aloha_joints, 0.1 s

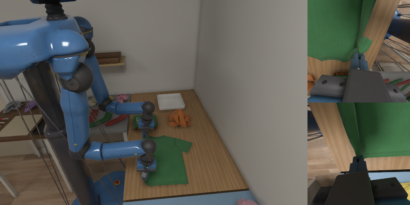R joints 13 -19 113 0 -103 -92, 277 -263 56, -15 3 -99, 97 -19 -16, 5. L joints -40 4 100 2 -115 -60, 337 -9 112, -16 10 -98, -97 18 17, 5. Torso joints 740. Camera 204 -869 895, 20 83 -53, 96 -26 -5
[-0.699, 0.078, 1.754, 0.031, -2.015, -1.052, 0.05, 0.232, -0.328, 1.976, -0.004, -1.806, -1.608, 0.05, 0.740]

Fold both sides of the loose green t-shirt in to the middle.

[-0.672, 0.157, 1.644, 0.021, -2.016, -1.162, 0.07, 0.230, -0.286, 1.938, -0.006, -1.848, -1.606, 0.07, 0.740]
